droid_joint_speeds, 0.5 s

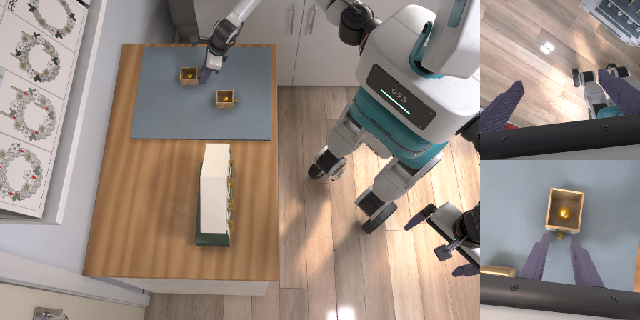R joints 82 100 -97 107 -112 61 -123, 378 -597 886, 28 -25 -93, -67 -74 0, 36. L joints -16 130 39 103 131 -96 35, 377 315 1184, 0 0 -100, 0 -100 0, 128. Torso joints 380. Base. Camera 801 175 2126, -23 -31 -92, -76 65 -3

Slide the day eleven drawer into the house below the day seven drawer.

[-0.03, -0.04, -0.03, -0.06, -0.01, -0.06, 0.01, 1.00, 0.00, 0.00, 0.00, 0.00, 0.00, 0.00, 0.00, 0.00, 0.000, 0.000, 0.000, 0.000]
